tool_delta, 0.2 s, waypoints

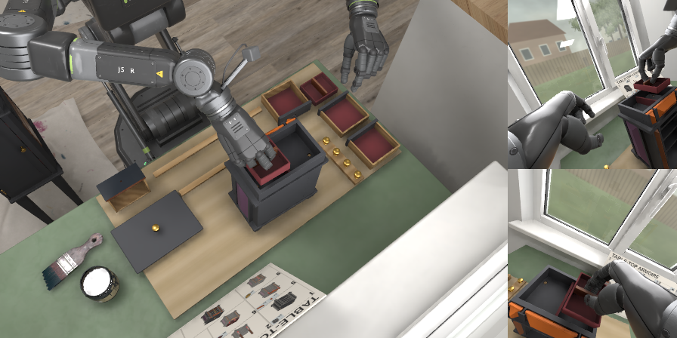R 26 805 411, 27 96 1, 54 -14 -83, 2, tips 15 37 124, 24 54 125, 7 54 125, -10 42 56, -22 42 51. L 215 800 590, -20 79 -58, -25 53 81, 21, tips 15 -22 125, 15 -72 125, 7 -43 74, -10 -40 66, -21 -39 59. Base. Camera 1887, 1 90 43, 100 -1 0

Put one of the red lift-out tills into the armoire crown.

R503500506500500500498t501511497i499495498m499495498r500500500l500500500 L501500500500500500500t500500500i500500501m500500500r500500500l500500500
